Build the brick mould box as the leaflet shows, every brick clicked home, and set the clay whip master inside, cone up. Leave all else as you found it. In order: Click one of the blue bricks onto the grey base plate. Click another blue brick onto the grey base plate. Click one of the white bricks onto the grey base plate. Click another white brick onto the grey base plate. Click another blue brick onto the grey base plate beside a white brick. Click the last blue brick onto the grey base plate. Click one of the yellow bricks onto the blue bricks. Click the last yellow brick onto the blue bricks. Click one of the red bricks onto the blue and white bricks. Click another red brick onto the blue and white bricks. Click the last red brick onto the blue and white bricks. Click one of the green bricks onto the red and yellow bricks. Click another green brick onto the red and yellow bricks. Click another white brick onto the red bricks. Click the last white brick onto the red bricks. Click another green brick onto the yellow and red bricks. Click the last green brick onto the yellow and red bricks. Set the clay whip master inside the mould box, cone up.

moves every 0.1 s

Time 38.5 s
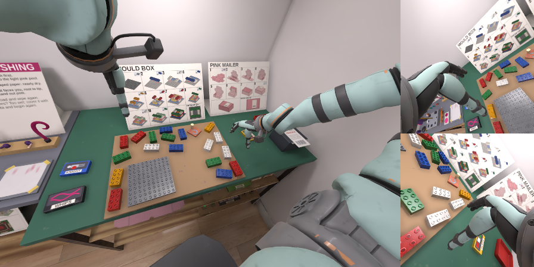C546 R550604349500600500449500586081t513490603i518589604m503590605e596505293 L457548322500600500550500414081t513510603i518411604m503410605e412504253

R500498498 L500498498
R500495498e502499500 L500495498e502495498
R500487498501500500500e506495499 L500487497501500500500e506483494
R501478498e508488498 L501478496e509473491
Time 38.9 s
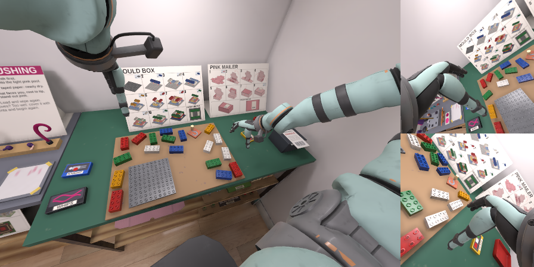C546 R549603350500600500449500586081t513490603i518589604m503590605e596506293 L457547323500600501551501414081t513510603i518411604m503410605e412503252

R501473497e507483498 L501473496e510470491
R500473497e505482499 L500473497e509473493
R500477499e506485501 L499477499e507477495
R499482500e509490503 L498483501e506480497
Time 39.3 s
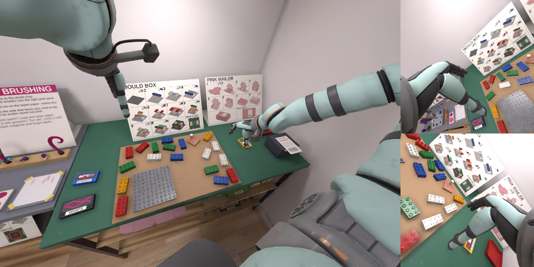C543 R546603356500600501449500586081t513490603i518589604m503590605e595509298 L454548328500600501551501414081t513510603i518411604m503410605e413501253

R499487500e514498505 L498488502e505483499
Re512504504 L498495501e503490501
R500499498500500500500 L499500499500500500500
hold
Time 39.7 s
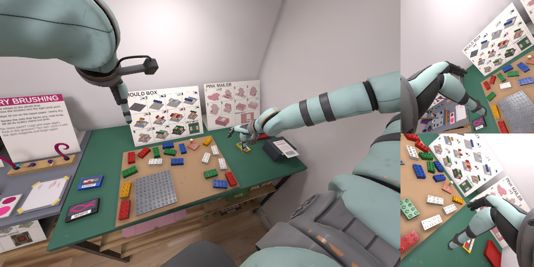C542 R544607358500600500449500586081t513490603i518589604m503590605e598514302 L452551331500600500551500414081t513510603i518411604m503410605e412501255

hold
R499497499500500500500 L499497498500500500500
R500497498 B500500501
B500501507
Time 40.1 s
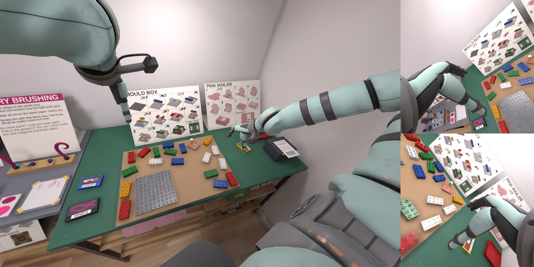C542 R544607358500600500449500586081t513490603i518589604m503590605e598514301 L452551330500600500551500414081t513510603i518411604m503410605e413501255

B500502519
B501504533
B501505546
B501506557
